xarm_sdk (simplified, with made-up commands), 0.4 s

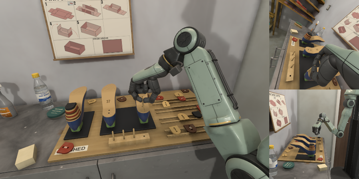R 519 60 159, 7 5 -100, 81 58 9, 0, tips 22 44 129, 25 64 131, 8 53 77, -14 51 69. Base. Camera 144 282 423, 80 -41 -43, -47 -88 -5
arm.set_servo_cartesian([518.7, 59.5, 159.0, 175.0, 0.0, 125.7])
arm.set_gripper_position(0)
arm.move_thumb(22.2, 44.2, 128.6)
arm.move_index(25.2, 64.4, 131.0)
arm.move_middle(8.0, 52.5, 76.9)
arm.move_ring(-13.7, 50.5, 68.5)
base.move(0.0, 0.0, 0.0)

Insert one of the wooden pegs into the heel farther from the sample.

arm.set_servo_cartesian([565.6, 33.6, 158.9, 175.0, 0.1, 123.7])
arm.move_thumb(23.0, 47.6, 126.8)
arm.move_index(25.1, 60.4, 129.0)
arm.move_middle(8.0, 54.4, 76.0)
arm.move_ring(-13.7, 51.0, 68.0)
base.move(0.1, 0.0, 0.0)
